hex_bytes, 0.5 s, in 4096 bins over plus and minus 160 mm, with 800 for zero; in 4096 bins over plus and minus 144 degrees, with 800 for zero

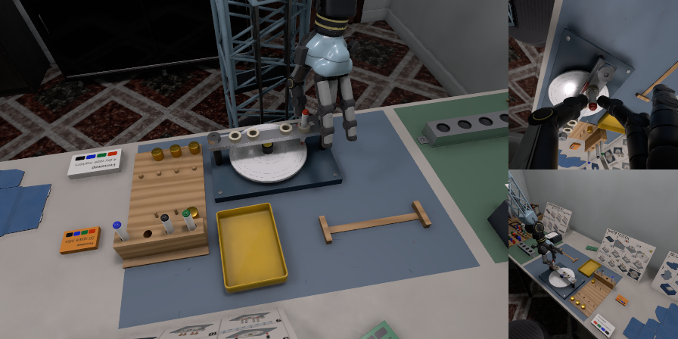R 91 485 564, -18 97 -17, 56 -4 -83, 15, tips 0 -21 176, 30 108 170, 0 17 178, -30 99 175. Base. Camera 620, -4 77 64, 100 6 0

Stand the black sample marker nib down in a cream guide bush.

5A184E6D4800800800CC38007CA8018008C376880085480080092872D800800800
